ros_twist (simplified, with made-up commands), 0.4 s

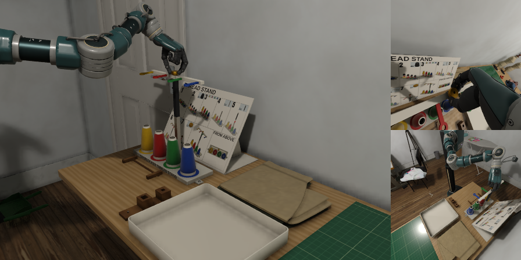R 629 -483 1147, 2 0 -100, 34 -94 1, 20, tips 15 30 124, 24 65 126, 6 65 126, -10 41 57, -21 41 52. Base. Camera -474 -1095 1384, 84 41 -35, 43 -90 -2

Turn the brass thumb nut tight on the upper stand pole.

twist: {linear: {x: -0.002, y: -0.001, z: 0.001}, angular: {x: -0.02, y: -0.01, z: 0.77}}
gripper: {position: 0.025}
thumb: {thumb_x: -0.003, thumb_y: -0.032, thumb_z: 0.008}
index: {index_x: 0.003, index_y: 0.021, index_z: 0.004}
middle: {middle_x: 0.000, middle_y: 0.023, middle_z: 0.007}
ring: {ring_x: 0.000, ring_y: 0.000, ring_z: 0.000}
little: {little_x: -0.001, little_y: -0.003, little_z: 0.003}
cmd_vel: {linear: {x: 0.000, y: 0.000}, angular: {z: 0.000}}
